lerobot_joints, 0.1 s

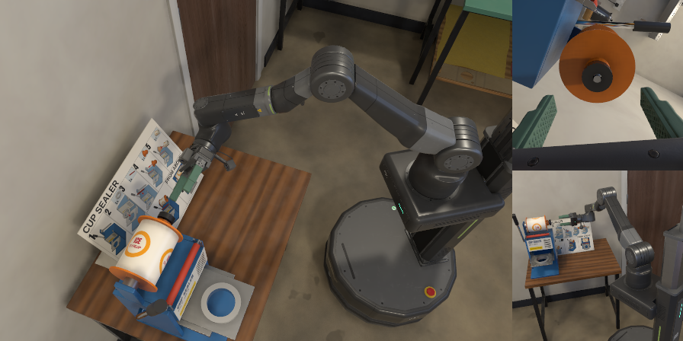R joints 18 66 46 95 77 126, 816 -16 346, 54 84 0, -45 29 85, 85. Torso joints 483. Base. Camera 743 548 1296, -12 -52 -84, -98 21 1
{"j1.pos": 18.3, "j2.pos": 65.7, "j3.pos": 45.7, "j4.pos": 95.3, "j5.pos": 76.5, "j6.pos": 125.7, "grip.pos": 77, "t1.pos": 483.3, "forward.pos": 0.0, "left.pos": 0.0, "turn_left.pos": 0.0}

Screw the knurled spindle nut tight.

{"j1.pos": 20.8, "j2.pos": 65.1, "j3.pos": 47.2, "j4.pos": 94.4, "j5.pos": 79.1, "j6.pos": 125.0, "grip.pos": 77, "t1.pos": 483.3, "forward.pos": 0.0, "left.pos": 0.0, "turn_left.pos": 0.0}
